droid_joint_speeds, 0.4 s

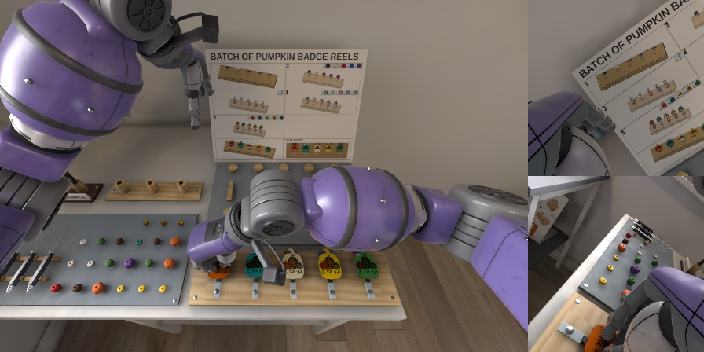R joints 86 26 -82 123 58 -62 3, 318 91 42, 1 1 -100, 1 100 1, 4, tips 15 37 124, 24 56 125, 6 56 125, -10 40 66. L joints 90 28 -37 109 39 -109 44, 562 125 236, -1 0 -100, -100 0 1, 96, tips 15 12 123, 21 -106 124, 4 -106 125, -13 -107 122. Torso joints 388. Base. Head 0 50. Camera 175 -1 477, 64 0 -77, 0 -100 0

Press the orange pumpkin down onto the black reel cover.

[0.05, 0.09, 0.06, 0.13, 0.08, -0.05, 0.02, 0.94, 0.000, 0.000, 0.000, 0.000, 0.000, 0.000, -0.001, 0.001, 0.002, 0.000, 0.000, 0.000, 0.00, 0.00, 0.00, 0.02, 0.00, -0.02, 0.01, 0.00, 0.000, 0.000, 0.000, 0.000, 0.000, 0.000, 0.000, 0.000, 0.000, 0.000, 0.000, 0.000, 0.000, 0.000, 0.000, 0.000, 0.00, 0.00]
